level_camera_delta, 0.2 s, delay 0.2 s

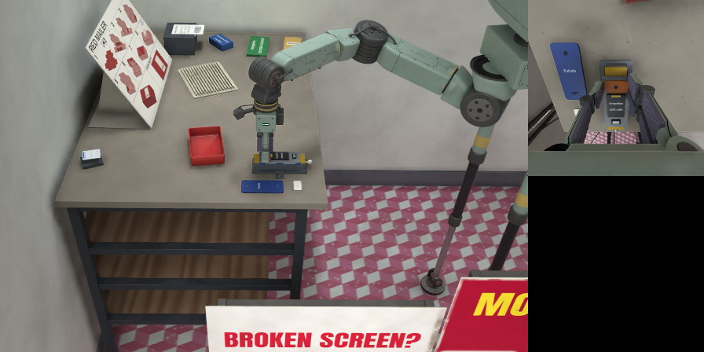R 17 978 1268, 0 100 0, 0 0 100, 39. Base. Camera 1034, 1 64 76, 100 -1 0

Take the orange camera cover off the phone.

R500500500500500500491 B500500500
